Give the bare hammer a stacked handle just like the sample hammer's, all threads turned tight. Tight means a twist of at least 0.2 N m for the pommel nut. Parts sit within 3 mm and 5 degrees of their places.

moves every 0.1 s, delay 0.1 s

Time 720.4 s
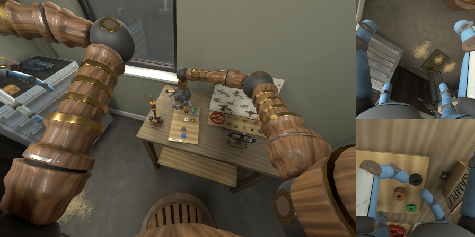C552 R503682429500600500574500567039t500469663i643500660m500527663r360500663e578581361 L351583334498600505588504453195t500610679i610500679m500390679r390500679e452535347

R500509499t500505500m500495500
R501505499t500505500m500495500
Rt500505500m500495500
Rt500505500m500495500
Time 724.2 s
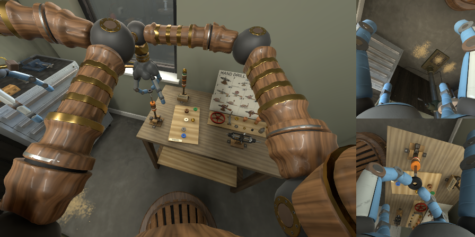C552 R456617397500600500574500567024t500476663i629500671m500520663r380500676e555545363 L351583334498600505588504453195t500610679i610500679m500390679r390500679e452536347

R502506500
R502507500
R502505500
R501505499
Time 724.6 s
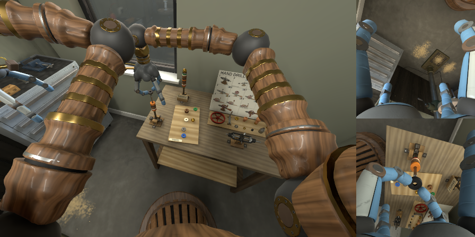C552 R456620397500600500574500567024t500476663i629500671m500520663r380500676e555546363 L351583334498600505588504453195t500610679i610500679m500390679r390500679e452536347

R501506499
R501507498
R501507498
R501508499
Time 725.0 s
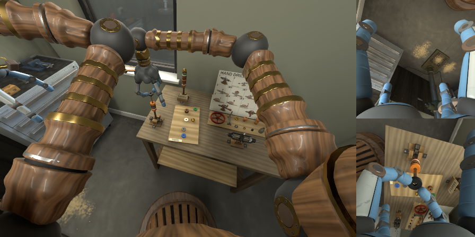C552 R456623397500600500574500567024t500476663i629500671m500520663r380500676e555548364 L351583334498600505588504453195t500610679i610500679m500390679r390500679e452536347

R501511499e497506501
R501517499e498508501
R501522499e497514502
R501524499e497516502
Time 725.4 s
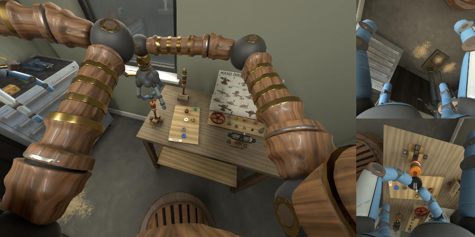C552 R456629397500600500574500567024t500476662i629500671m500520663r380500676e555550364 L351583334498600505588504453195t500610679i610500679m500390679r390500679e452536347

R501522499e498513501
R501516499
R502509499
hold
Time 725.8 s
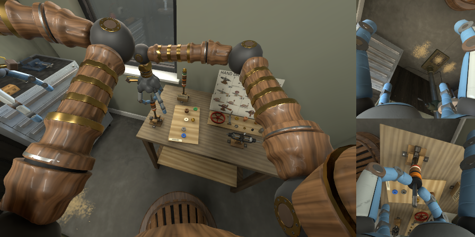C552 R456637397500600500574500567024t500476663i629500671m500520663r380500676e555555364 L351583334498600505588504453195t500610679i610500679m500390679r390500679e452535347

R501501498
hold
R501499499
hold
hold
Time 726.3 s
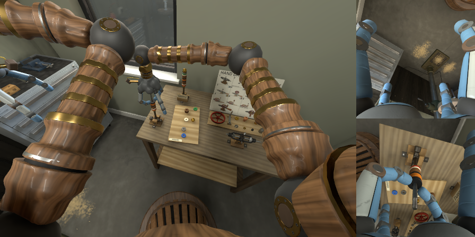C552 R456638397500600500574500567024t500476663i629500671m500520663r380500676e555556364 L351583334498600505588504453195t500610679i610500679m500390679r390500679e452535347

Rt500502500i499500500m500495498
Rt500486511i495500503m500515512r503500501
Rt500455520i490500504m500543522r506500502
Rt500435517i489500503m500576516r508500502
Rt500438505i494500502m500571504r507500502
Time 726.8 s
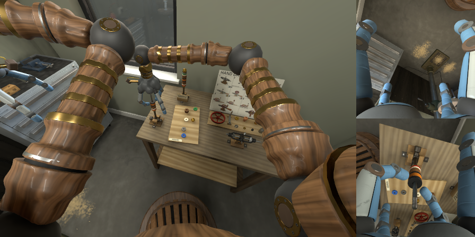C552 R456638397500600500574500567059t500458676i621500676m500536676r384500677e555555364 L351583334498600505588504453195t500610679i610500679m500390679r390500679e452535347

Rt500464497i494500501m500544496
Rt500479495m500521495r501500500
hold
Rt500495499
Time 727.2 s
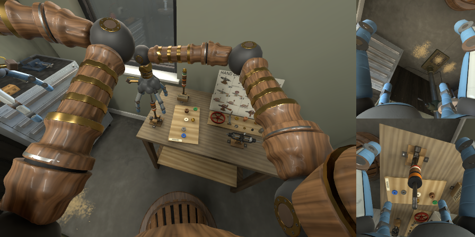C552 R456638397500600500574500567190t500395680i611500679m500605681r390500679e555555364 L351583334498600505588504453195t500610679i610500679m500390679r390500679e452535347

Rm500502499
R508499500502498500500t500509500i494500500m500496499r506500500
R522498501505496501500t500513500i488500500m500490500r511500500
R536501503509495502500t500511500i488500500m500489500r512500500
